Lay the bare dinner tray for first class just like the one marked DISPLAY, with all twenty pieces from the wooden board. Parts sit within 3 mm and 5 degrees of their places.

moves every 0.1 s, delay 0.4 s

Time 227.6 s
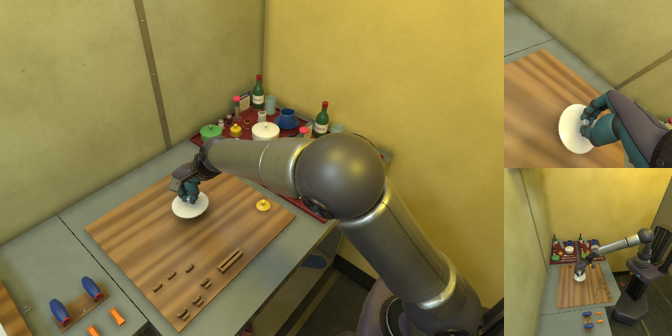C542 R463657397499600500425500566005t515536624i524557626m506555625r490541558l479540552e528561318

R569491525i498492497r500501499l500501499e533486515
R569492525e529489513
R568493525e526492513
R568494525e524494513
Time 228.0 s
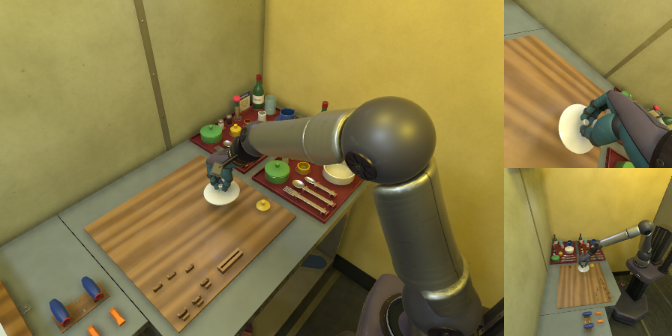C542 R482654404500600500424500565005t515536624i524557626m506555625r490542557l478541552e538555323

R569494525e521496513
R569495525500499500500
R569495525
R569496524
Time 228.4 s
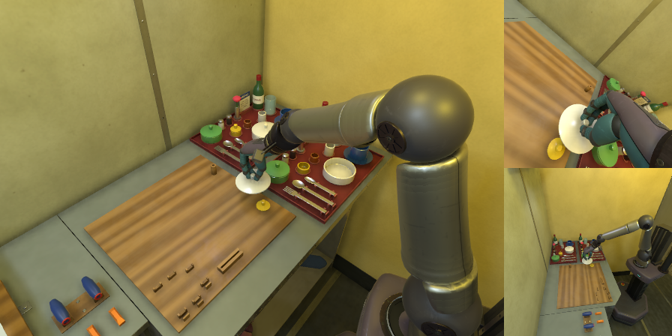C542 R503652412500600500424500565005t515536624i523557626m506555625r490543556l478542551e549551327

R569496524
R569498524
R569499525
R569502525m500497499
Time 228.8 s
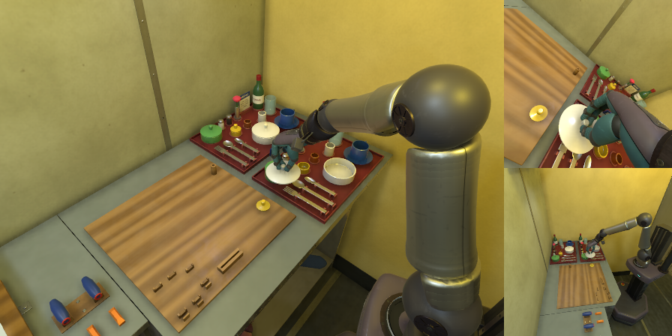C542 R525651421500600500424500565005t515536624i523557626m506555625r490543556l478542551e555550332

R567505524
R560511521e506514536
R550516517
R534519511
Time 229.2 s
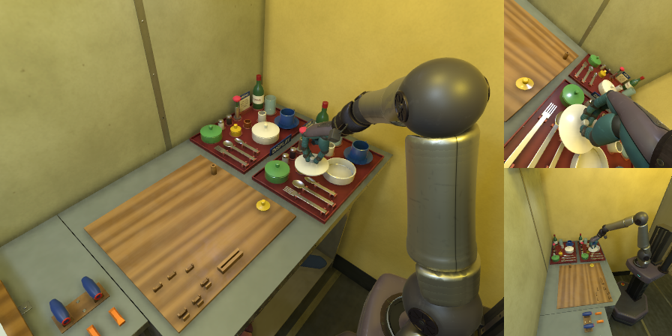C542 R547650429500600500424500565005t515536624i523557626m506555625r490543556l478542551e559551339

R520518506
R509512503
hold
hold
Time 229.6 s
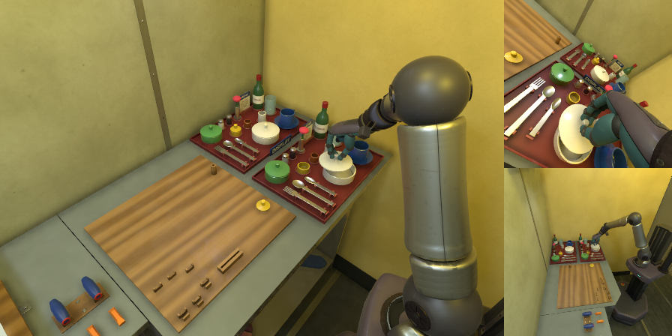C542 R565654436500600500424500565005t515536624i523557626m506555625r490543556l478542551e561555350

R501500499
hold
hold
hold
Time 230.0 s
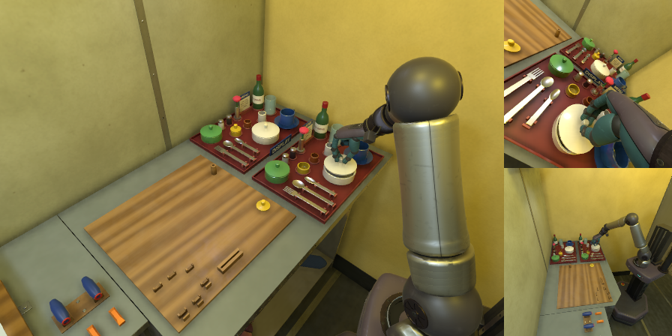C542 R568658437500600500424500565005t515536624i523557626m506555625r490543556l478542551e562558355

hold
R500499498
R499499497
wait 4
R502500500501500502500
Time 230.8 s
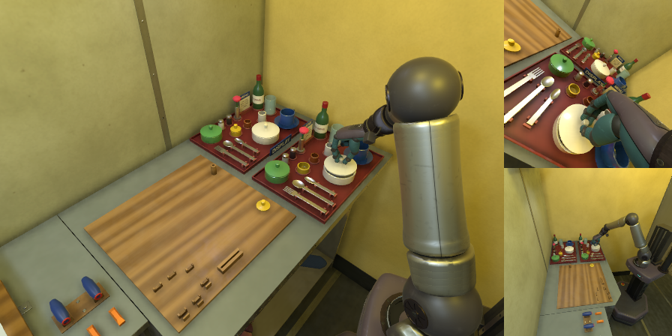C542 R568658437500600500424500565005t515536624i523557626m506555625r490543556l478542551e562558355

R503502500501500504500
R503505499
R502507499
R500507499
R500506499
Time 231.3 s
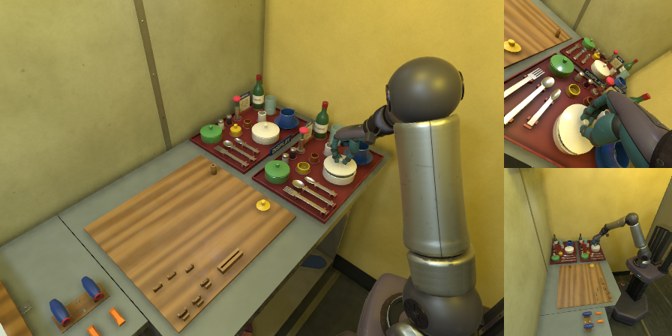C542 R568658436499600500424499565005t515536624i523557626m506555625r490543556l478542551e562557355

hold
hold
hold
Rt501505499i499496499m500498500
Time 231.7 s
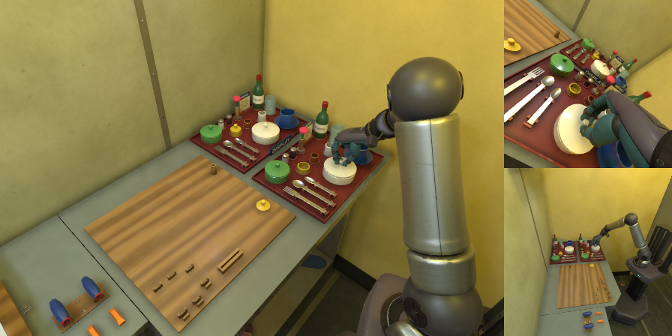C542 R569661437497600501424497565005t515536624i523557626m506555625r490543556l478542551e563558357

Rt500499500i500499500m500499500
Rt500498500i500502500m500502500
Rt500496500i500504500m500505500
Rt500490500i500511500m500514500r500499502l500499501
Rt500486500i500513499m500515500r500497503l501497503
Rt500486500i500508500m500509500r500498506l500499504
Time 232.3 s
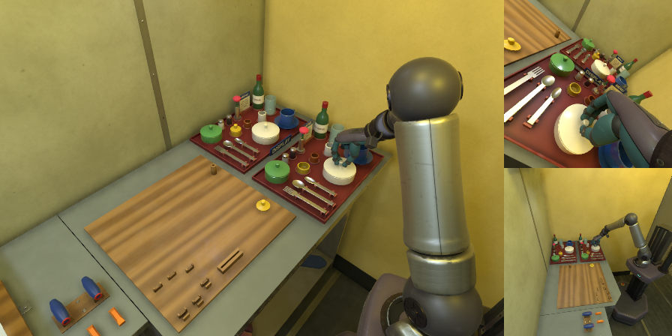C542 R569661437497600501424497565006t515535624i524558626m506555625r490543556l478542551e563559357

Rt500489500i500503500r500499504l500499503
Rr500500503l501499505
Rt500502500r500500502
R500496499t500506500r500500502l501500504
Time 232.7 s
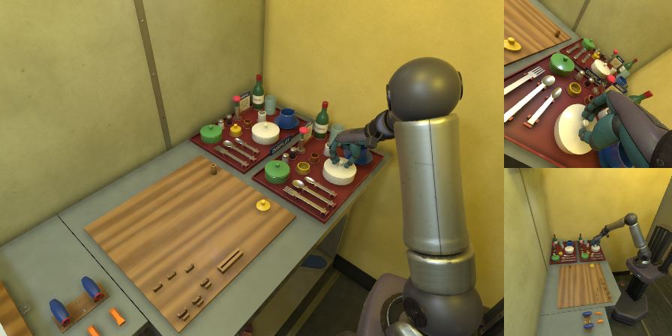C542 R569661437497600501424497565030t515524624i524570625m506570625r490540558l478540553e563559357

R499491498r500500502l500500502
R492486495r500500502
R483482489r500500502
R470483482
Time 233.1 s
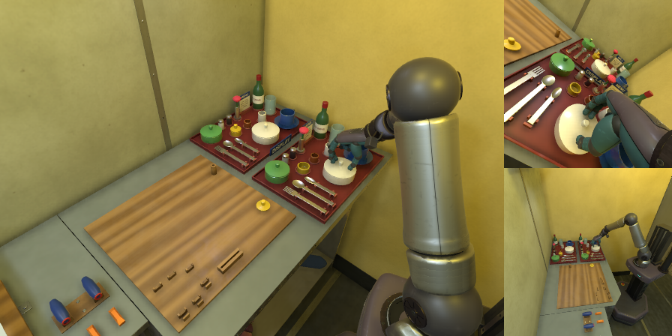C542 R569661436497600501424497565037t515518624i524571625m506570625r490540563l479539558e563559357

R457487475
R447493470500501499500
R442498466
R441502465
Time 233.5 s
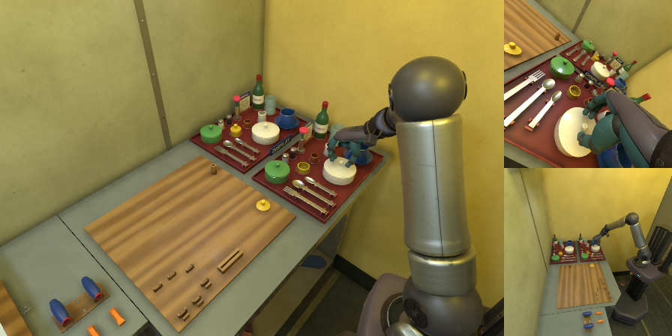C542 R567658435497600501424497565033t515523624i524571625m506570625r490540565l479539560e563557354

R441504465500500499500
R441506465
R440507465500500499500e492495475
R441509465
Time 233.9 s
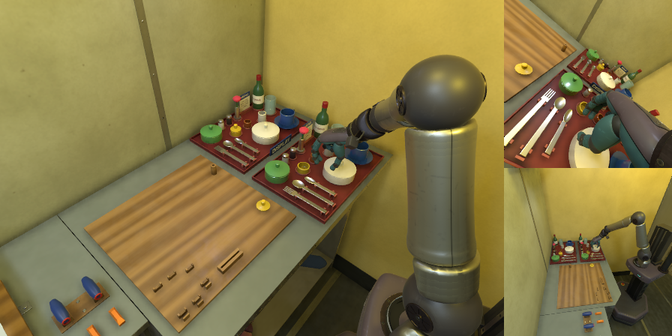C542 R552655427497600501424498565033t515523624i524571625m506570625r490540566l479539560e561552343

R441509466500500499500
R446510468
R452510472499501499500
R463511478
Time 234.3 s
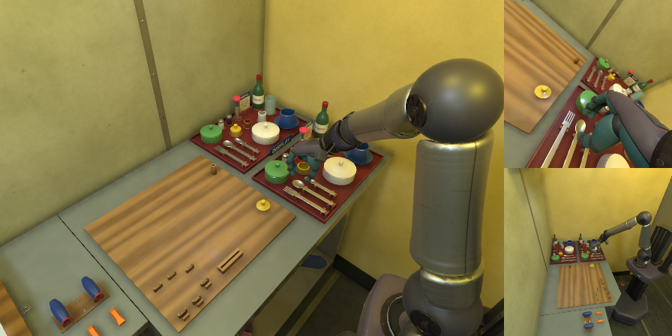C542 R533657416498600501424498565033t515523624i524571625m506570625r490540566l479539560e560549333

R475511485
R486509491500500500500
hold
R498502498
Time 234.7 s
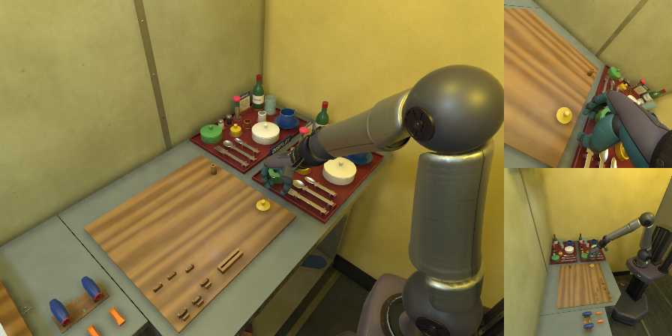C542 R513661405500600500425500566033t515523624i524571625m506570625r490540566l479539560e555549328

hold
hold
hold
hold
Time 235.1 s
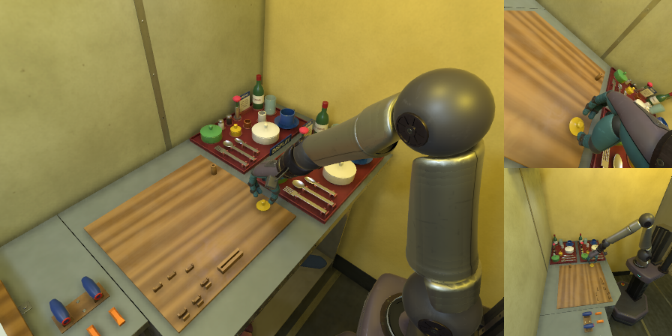C542 R508663402500600500425500566033t515523624i524571625m506570625r490540566l479539560e554549328

hold
R501500501
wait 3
R500505499t500504500i500495500m500495500
R500510499
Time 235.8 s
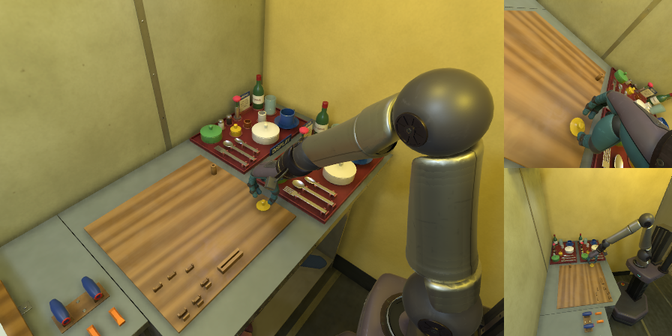C542 R508664402500600500425500566033t515523624i524571625m506570625r490540566l479539560e553549328

R501513499i500495500m500495500
R501513500t500503500i500494500m500495500
Rt500503500i500495500m500495500
Rt500503500i500494500m500495500
Rt500503500i500494500m500495500
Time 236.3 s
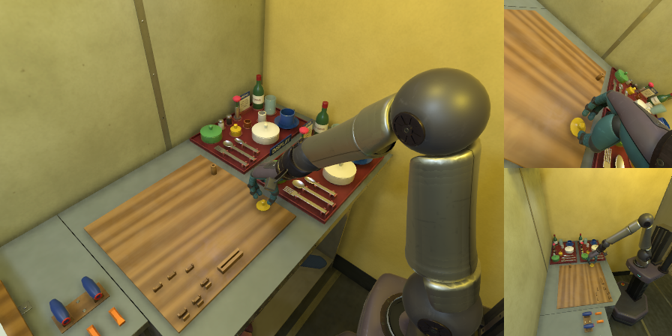C542 R508665402500600500425500566026t515525624i524567626m506567625r490540566l479539560e553550329

Rt500504500i500494500m500495500
Rt500504500i500494500m500495500
Rt500504500i500494499m500495500
Rt500499500i500498499m500495500
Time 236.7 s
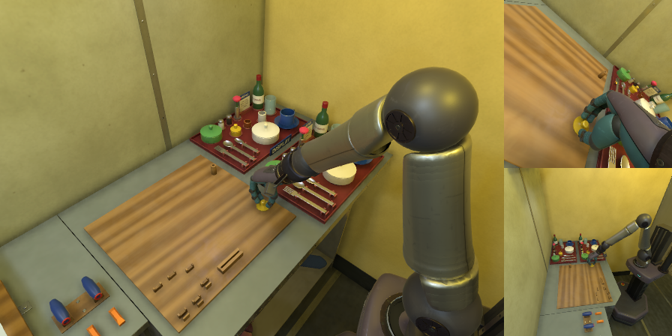C542 R508668402500600500425500566017t515529624i524561626m506561625r490540566l479539560e552551332

Rt500503499i499497499m500499499
Rt501509498i499496499m500498498r500501498l500501498
R501499500t501511497r500500497l501500497
R502493501r500500497l501501497
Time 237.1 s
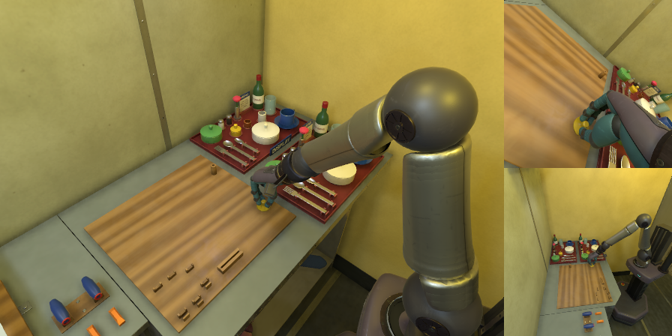C542 R508668402500600500425500566008t515532624i524554626m506555626r490540566l479539560e552551332

R504485503t501509498i499495498m499495498r500500497l501501497
R510476511i498494498r500500497
R519471522r500500497l500500498
R531472536500501500500t501509497r500500497l500500498
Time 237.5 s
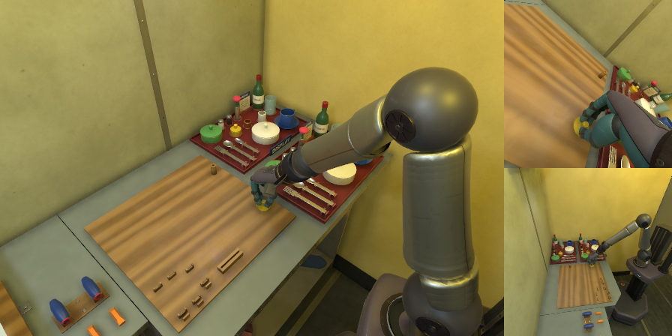C542 R508668402500600500425500566006t515533624i524553626m507555625r490540564l479539558e552551332

R540477547t501510497l500500498
R547483554r500501498l500501498
R549488557500501500500l500501498e494511532
R551493558500502500500i499494498r499501498e493515538
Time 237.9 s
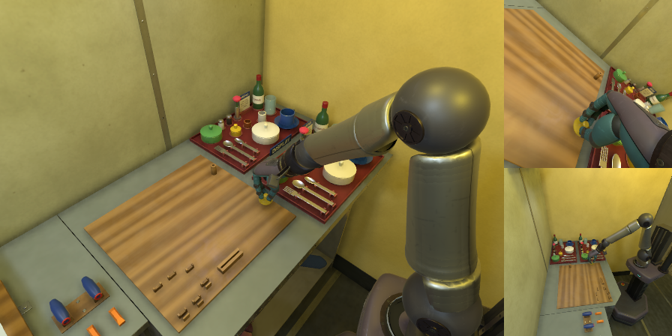C542 R510662405500600500425500566006t515533624i524553626m506554625r490540560l479540555e554550329

R550498557t501511497i498493498m500495498r499501499l500501499e494518542
R545506552i498493497
R538514544r500502499
R526519530m500495497
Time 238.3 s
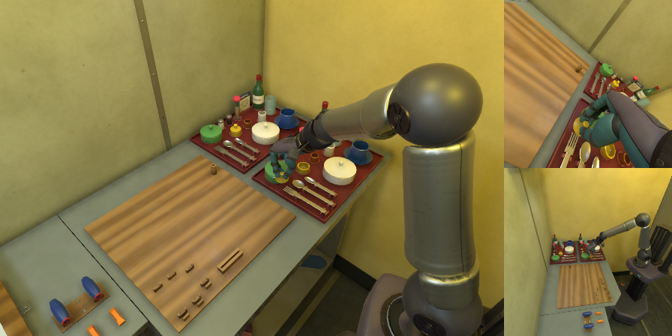C542 R523656421500600500425500567005t515533624i524553626m506554625r491541558l479541552e554551336

R516520517t502512496
R507514507
hold
R501502499501501500500
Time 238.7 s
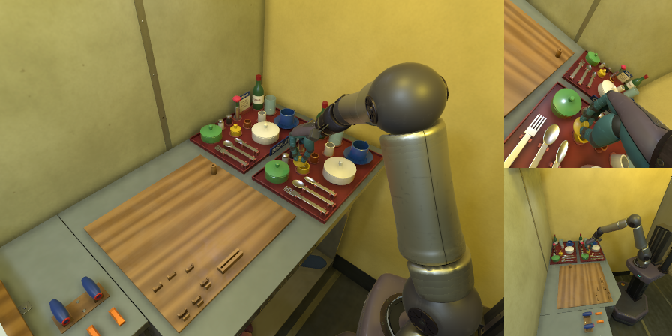C542 R537657438500600499426501568005t515533624i524553626m506554625r490542556l478542551e552557349

R501500499
hold
hold
R500501500500500501500
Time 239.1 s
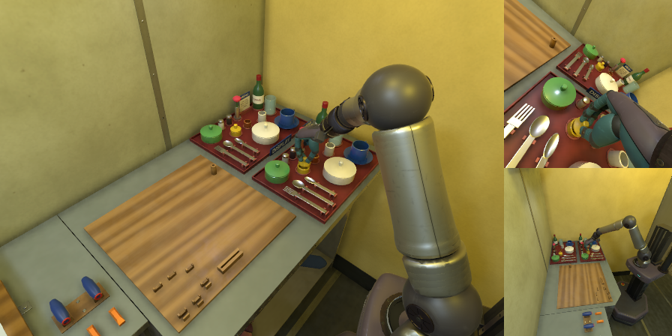C542 R541663443500600500426500568005t515533624i524553626m506554625r490543556l478542551e553561355

R500502500500500502500
R500505500
R500506500
R500506499
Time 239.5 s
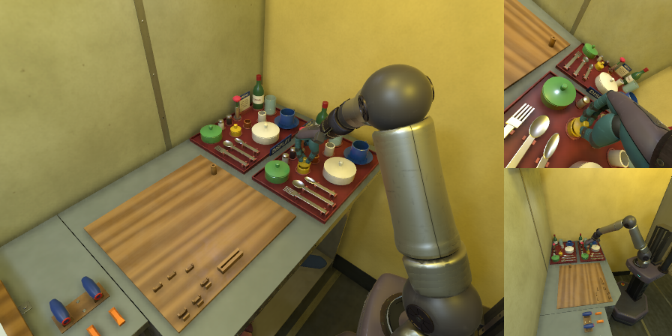C542 R541663443500600500427500568005t515533624i524553626m506554625r490543556l478542551e553560355

R500505499
hold
hold
hold
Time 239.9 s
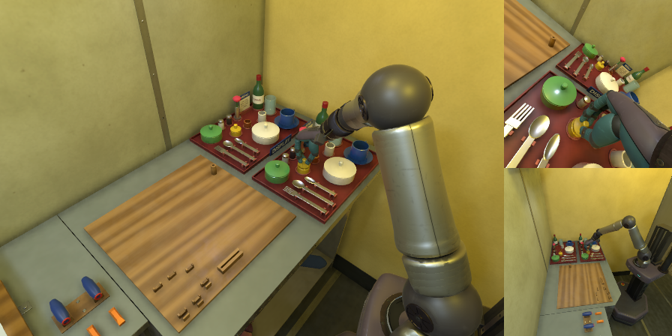C542 R541664443499600500427499568005t515533624i524553626m506554625r490543556l478542551e553561356

hold
hold
Rt501506499i499497499m500497499
Rt500499500i500499500m500499500
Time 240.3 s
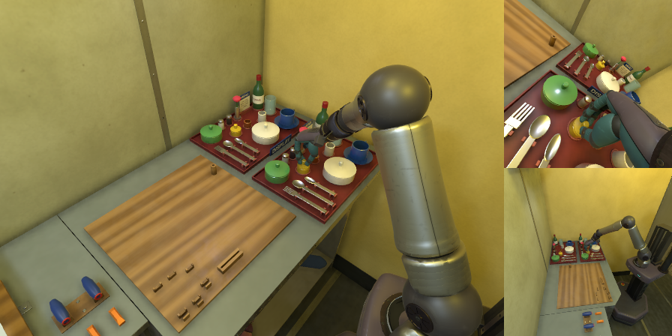C542 R541665443498600500427499568005t515533624i524553626m506554625r490543556l478542551e553561357

Rt500498500i500502500m500502500
Rt500496500i500504500m500504500
Rt500491500i500518501m500514500r500499502l500499501
Rt500490500i500516499m500515500r500500504l500500503
Rt500496500i500510499m500510500r500499503l500499504
Rm500503500r500497504l501497504
Rr500498504l501498505
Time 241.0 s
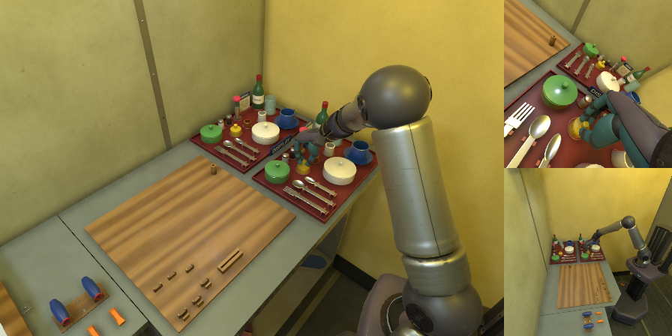C542 R541666443498600500427499568010t514530624i524555626m506556625r490543556l478542551e553561357

Ri500499500r500498504
R501496499r500500502l500500502
R501489499r500500502l500500501
R505478498500501500500r500500502l500500501
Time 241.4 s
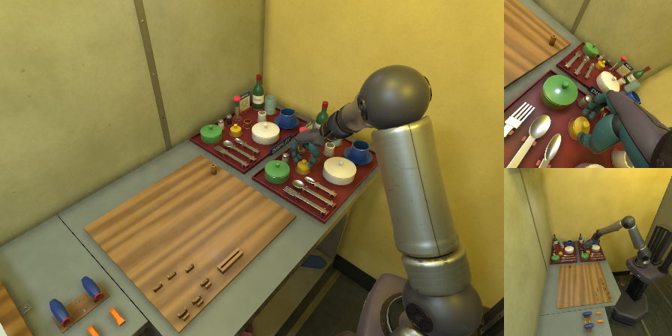C542 R541666443498600500427499568032t514523624i524570625m506570625r490541560l478540555e553561357

R510466495500504500500r500500502
R520456491500507500500
R532450486500512500500e510478463
R543449482500516500500
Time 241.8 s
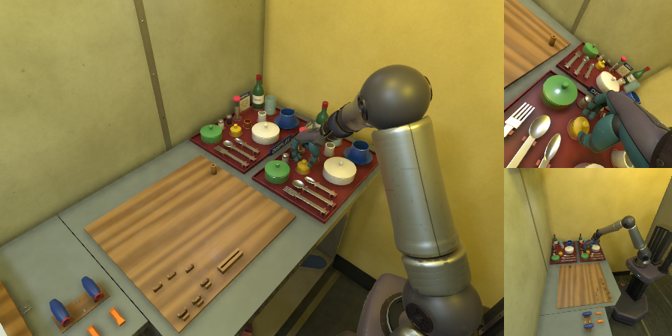C542 R541665443499600500427499568031t515524624i524569625m506570625r490540564l479539559e553561357

R550451478500519500500
R554454477500520499500
R556456476499521499500
R554461477499520499500
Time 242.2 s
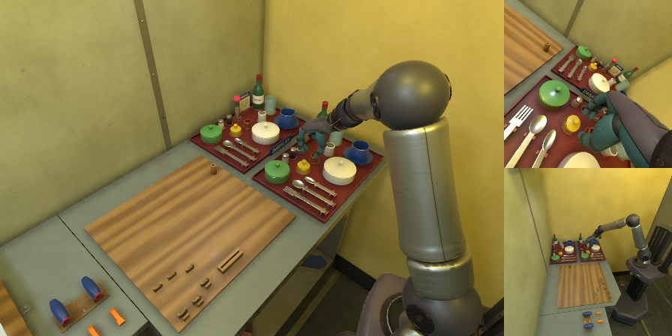C542 R546653441499600500432499573031t515524624i524569625m506570625r490540566l478539560e556556349

R550466479499518500500
R541475483500515500500
R531483487500511499500
R519491492500507499500
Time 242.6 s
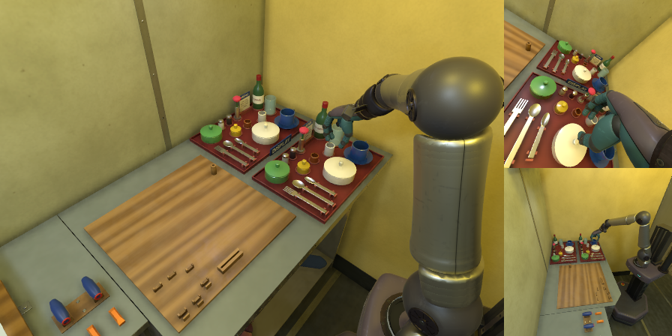C542 R562638434499600501449499586030t515524624i524569625m506570625r490540566l478539560e562549334

R510495496
R504498498
hold
hold
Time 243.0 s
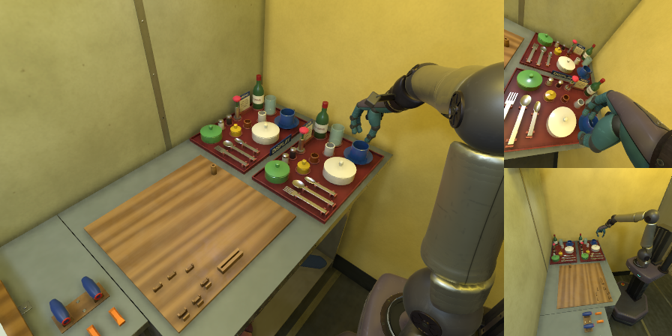C542 R576628428499600501465499594030t515524624i524569625m506570625r490540566l478539560e568546324

hold
hold
hold
hold
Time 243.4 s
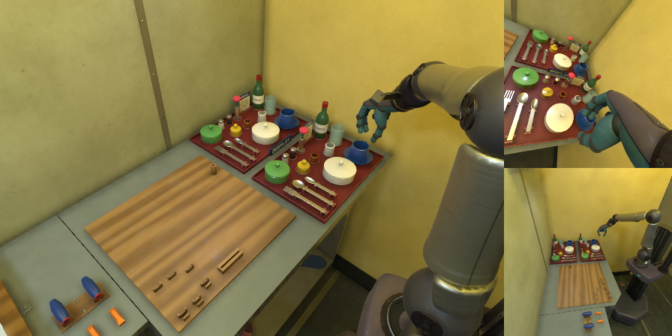C542 R579627427500600500468500595030t515524624i524569625m506570625r490540566l478539560e570545322

hold
hold
hold
hold
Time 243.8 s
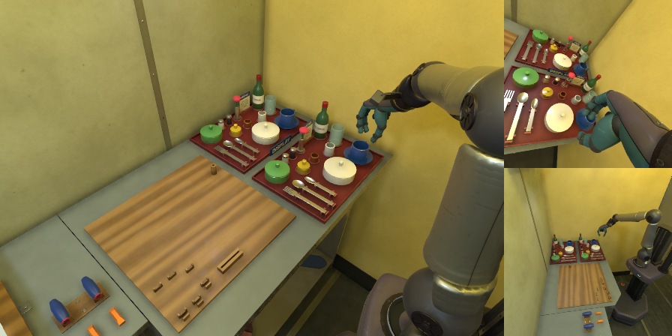C542 R579627427500600500468500595030t515524624i524569625m506570625r490540566l478539560e570545322

hold
hold
hold
hold
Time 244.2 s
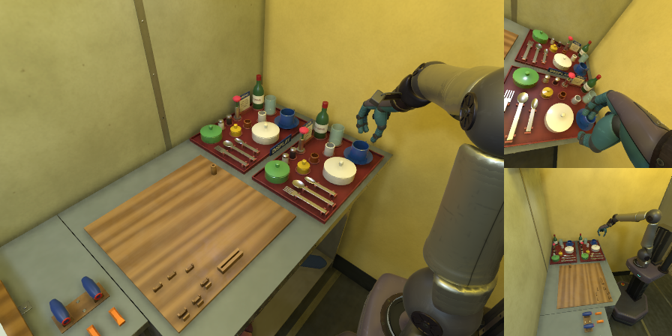C542 R579627427500600500468500595030t515524624i524569625m506570625r490540566l478539560e570545322

done
